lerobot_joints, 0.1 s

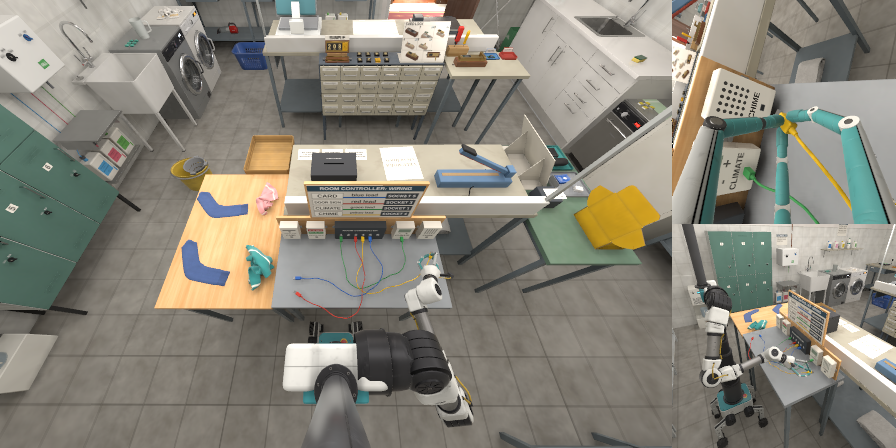R joints -29 28 4 120 -17 -48 -126, 463 -490 944, 75 -37 -54, -49 24 -84, 7, tips 0 -6 196, 11 4 198, -11 4 198. Torso joints 511. Base. Head 0 60. Camera 38 -8 2019, 50 0 -87, 0 -100 0
{"j1.pos": -28.9, "j2.pos": 27.8, "j3.pos": 3.6, "j4.pos": 120.5, "j5.pos": -17.4, "j6.pos": -48.1, "j7.pos": -125.7, "grip.pos": 4, "thumb_x.pos": 0.0, "thumb_y.pos": -6.1, "thumb_z.pos": 196.2, "index_x.pos": 11.0, "index_y.pos": 3.7, "index_z.pos": 198.3, "middle_x.pos": -11.5, "middle_y.pos": 3.7, "middle_z.pos": 198.1, "t1.pos": 511.3, "forward.pos": 0.0, "left.pos": 0.0, "turn_left.pos": 0.0, "pan.pos": -0.1, "tilt.pos": 60.2}

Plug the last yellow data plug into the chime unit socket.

{"j1.pos": -30.8, "j2.pos": 38.0, "j3.pos": 4.5, "j4.pos": 116.1, "j5.pos": -6.7, "j6.pos": -36.7, "j7.pos": -128.9, "grip.pos": 13, "thumb_x.pos": 0.0, "thumb_y.pos": 7.6, "thumb_z.pos": 191.1, "index_x.pos": -22.1, "index_y.pos": -8.3, "index_z.pos": 182.4, "middle_x.pos": 21.4, "middle_y.pos": -7.5, "middle_z.pos": 183.1, "t1.pos": 511.8, "forward.pos": 0.0, "left.pos": 0.1, "turn_left.pos": 0.0, "pan.pos": -0.1, "tilt.pos": 60.3}
